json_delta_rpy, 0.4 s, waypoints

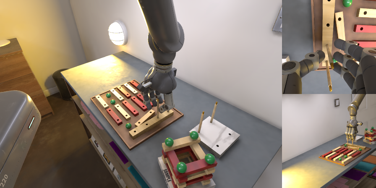R 507 278 103, -5 10 -99, -40 91 12, 17, tips 0 -21 175, 30 19 178, 0 20 178, -30 19 178. Base. Camera 366 -195 531, 12 79 -60, 98 -20 -6

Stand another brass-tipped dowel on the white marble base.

{"arm": {"position": {"x": 0.2, "y": 0.0, "z": 0.0}, "grip": 0.05, "thumb": {"thumb_x": 0.0, "thumb_y": 4.9, "thumb_z": 0.0}, "index": {"index_x": 0.0, "index_y": -6.7, "index_z": 0.1}, "middle": {"middle_x": 0.0, "middle_y": -6.6, "middle_z": 0.1}, "ring": {"ring_x": 0.0, "ring_y": -6.7, "ring_z": 0.1}}}
